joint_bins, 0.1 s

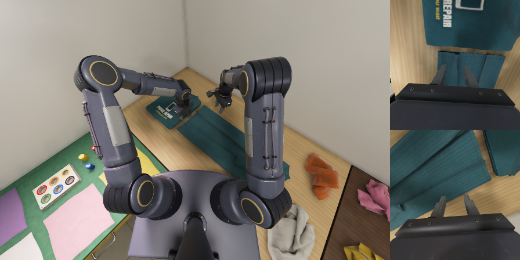R joints -29 54 -32 81 11 51 65, 554 -114 916, 2 6 -100, 90 44 4, 44. L joints 0 50 22 95 -53 51 -77, 508 92 895, 10 2 -99, 77 -64 6, 43. Torso joints 547. Base. Head 3 60. Camera 40 4 1544, 49 3 -87, 5 -100 0

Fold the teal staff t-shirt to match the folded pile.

128 135 126 119 133 131 142 102 128 128 126 132 125 126 130 106 128 128 128 128 128 128
